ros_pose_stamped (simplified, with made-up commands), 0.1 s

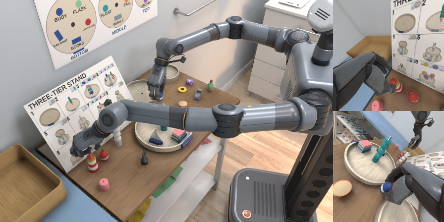R 654 -22 84, 0 0 -100, 26 97 0, 27, tips 17 26 123, 26 70 124, 6 69 124, -13 42 57. L 825 375 120, 10 -18 -98, -87 -50 0, 42, tips 16 -17 124, 26 -76 124, 6 -76 125, -13 -40 66. Base. Camera 393 1018 970, 16 -72 -68, -98 -21 0
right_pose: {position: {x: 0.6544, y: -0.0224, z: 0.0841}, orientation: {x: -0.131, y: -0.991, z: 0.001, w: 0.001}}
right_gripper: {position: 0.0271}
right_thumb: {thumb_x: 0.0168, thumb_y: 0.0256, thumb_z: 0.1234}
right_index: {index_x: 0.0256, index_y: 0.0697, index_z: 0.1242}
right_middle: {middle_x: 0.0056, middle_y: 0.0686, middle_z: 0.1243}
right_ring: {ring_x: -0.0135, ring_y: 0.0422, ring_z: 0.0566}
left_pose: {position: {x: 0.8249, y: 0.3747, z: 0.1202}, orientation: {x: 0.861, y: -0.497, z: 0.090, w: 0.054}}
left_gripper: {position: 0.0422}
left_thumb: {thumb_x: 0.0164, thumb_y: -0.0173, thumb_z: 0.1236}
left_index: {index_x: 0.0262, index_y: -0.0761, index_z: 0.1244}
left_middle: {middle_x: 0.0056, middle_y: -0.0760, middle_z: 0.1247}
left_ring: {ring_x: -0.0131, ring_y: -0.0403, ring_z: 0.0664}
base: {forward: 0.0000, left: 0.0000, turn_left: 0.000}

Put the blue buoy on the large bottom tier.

right_pose: {position: {x: 0.6626, y: 0.0265, z: 0.0849}, orientation: {x: -0.131, y: -0.991, z: -0.001, w: -0.002}}
right_gripper: {position: 0.0124}
right_thumb: {thumb_x: 0.0178, thumb_y: 0.0355, thumb_z: 0.1214}
right_index: {index_x: 0.0257, index_y: 0.0666, index_z: 0.1238}
right_middle: {middle_x: 0.0056, middle_y: 0.0644, middle_z: 0.1235}
right_ring: {ring_x: -0.0135, ring_y: 0.0429, ring_z: 0.0559}
left_pose: {position: {x: 0.8248, y: 0.3749, z: 0.1197}, orientation: {x: 0.862, y: -0.497, z: 0.090, w: 0.054}}
left_thumb: {thumb_x: 0.0165, thumb_y: -0.0171, thumb_z: 0.1236}
left_index: {index_x: 0.0265, index_y: -0.0765, index_z: 0.1244}
left_middle: {middle_x: 0.0056, middle_y: -0.0757, middle_z: 0.1246}
left_ring: {ring_x: -0.0133, ring_y: -0.0402, ring_z: 0.0665}
